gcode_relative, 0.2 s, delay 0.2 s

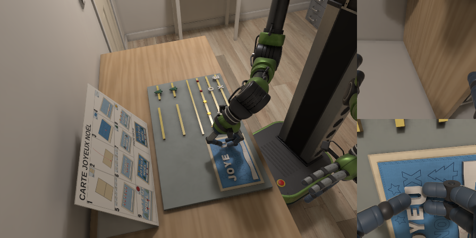R 547 74 36, 2 -1 -100, -95 32 -3, 12, tips 0 -15 130, 12 15 131, -12 15 131. L 492 371 143, 94 -5 -34, -34 2 -94, 126, tips 0 75 145, 12 -74 147, -12 -74 147. Base. Camera 868 469 776, -25 -61 -76, -88 47 -9

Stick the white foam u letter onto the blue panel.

T1 G91 G1 X0.5 Y0.7 Z-0.7 A0.0 B0.0 C0.0 S0.0
